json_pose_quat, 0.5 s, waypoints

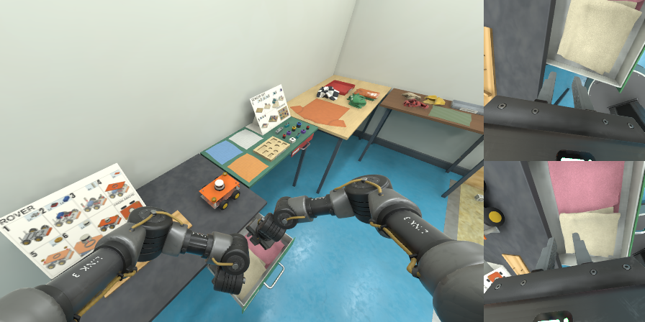R 499 -86 858, 28 25 -93, -68 -63 -37, 30. L 381 45 858, 37 15 -92, -68 -63 -37, 30. Base. Head -5 42. Camera 134 -7 1640, 74 -6 -67, -9 -100 0
{"right": {"position": [0.499, -0.086, 0.858], "rotation": [0.175, -0.900, 0.393, -0.077], "gripper": 0.030}, "left": {"position": [0.381, 0.045, 0.858], "rotation": [0.145, -0.892, 0.405, -0.140], "gripper": 0.030}, "base": [0.000, 0.000, 0.000], "head": [-0.087, 0.734]}

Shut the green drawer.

{"right": {"position": [0.483, -0.101, 0.855], "rotation": [0.186, -0.897, 0.392, -0.079]}, "left": {"position": [0.383, 0.058, 0.866], "rotation": [0.126, -0.893, 0.408, -0.142], "gripper": 0.036}}
